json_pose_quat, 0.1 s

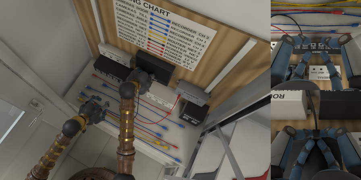R 863 16 237, 66 0 -75, 53 71 47, 23, tips 0 -24 178, 25 2 178, 0 19 175, -18 0 175. L 626 173 139, 70 0 -71, -50 71 -50, 45, tips 0 32 179, 32 0 179, -1 -33 179, -32 0 179. Base. Camera 409 -166 1264, 33 17 -93, 48 -88 0
{"right": {"position": [0.863, 0.016, 0.237], "rotation": [0.323, 0.358, 0.866, 0.135], "gripper": 0.023, "thumb": [0.000, -0.024, 0.178], "index": [0.025, 0.002, 0.178], "middle": [0.000, 0.019, 0.175], "ring": [-0.018, 0.000, 0.175]}, "left": {"position": [0.626, 0.173, 0.139], "rotation": [0.349, -0.354, 0.855, -0.147], "gripper": 0.045, "thumb": [0.000, 0.032, 0.179], "index": [0.032, 0.000, 0.179], "middle": [-0.001, -0.033, 0.179], "ring": [-0.032, 0.000, 0.179]}, "base": [0.000, 0.000, 0.000]}

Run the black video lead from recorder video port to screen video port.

{"right": {"position": [0.865, 0.016, 0.238], "gripper": 0.007, "thumb": [0.000, -0.019, 0.175], "index": [0.017, -0.004, 0.175], "ring": [-0.019, 0.000, 0.175]}, "left": {"middle": [0.000, -0.033, 0.179]}}
